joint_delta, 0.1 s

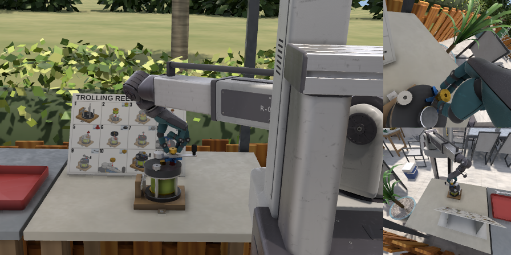R joints -50 86 180 -33 -104 117, 527 408 175, 1 1 -100, 35 -94 0, 21, tips 12 28 122, 24 64 123, 6 64 122, -8 29 66, -17 31 57. Torso joints 697. Base. Camera -727 331 621, 96 2 -29, 3 -100 3

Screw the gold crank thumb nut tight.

R492497458461625318504t502498499i500504500m500503499r500500499l501500501 B500500500
